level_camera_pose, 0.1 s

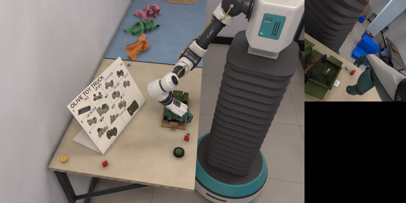R 122 985 887, 1 100 1, 98 -1 -19, 71, tips 15 4 124, 24 90 125, 6 90 125, -10 40 66, -22 39 59. Base. Camera 1877, -1 70 72, 100 1 0
R530746472501600501598499481071t500500500i500500500m500500500r500500500l500500500 B500500500

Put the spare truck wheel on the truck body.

R530751458500600500595500469071
